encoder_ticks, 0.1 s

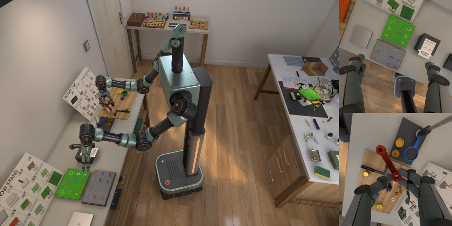R joints 26 12 87 12 -111 -4, 549 -315 186, 4 0 -100, 100 7 4, 11, tips 0 -15 145, 12 14 147, -12 13 146. L joints 44 0 84 0 -111 90, 655 237 324, 29 0 -96, 0 -100 0, 126, tips 0 75 145, 12 -74 147, -12 -74 147. Torso joints 891. Base. Camera 324 923 1384, -16 -64 -75, -97 24 0
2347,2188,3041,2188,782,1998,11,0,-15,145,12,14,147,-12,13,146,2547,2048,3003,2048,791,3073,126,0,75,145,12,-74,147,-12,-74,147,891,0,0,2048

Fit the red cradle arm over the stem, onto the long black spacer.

2415,2107,2977,2096,782,2191,0,0,3,137,12,-3,140,-12,1,141,2547,2048,3003,2049,790,3073,126,0,75,145,12,-74,147,-12,-74,147,891,0,0,2048
